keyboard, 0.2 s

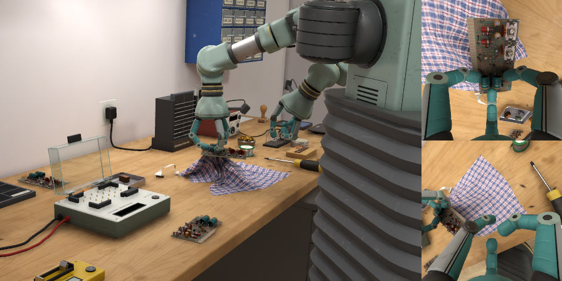R 197 324 1461, -48 82 30, 86 51 -5, 10, tips 0 0 146, 16 9 109, -16 10 108. L 21 363 1398, 5 100 -8, 36 -10 -93, 34, tips 0 31 133, 24 -14 131, -14 -8 132. Camera 1215, 1 23 97, 100 -4 0

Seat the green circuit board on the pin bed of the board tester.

R> a25 f34 w2 k4 e3 j5 L> x15
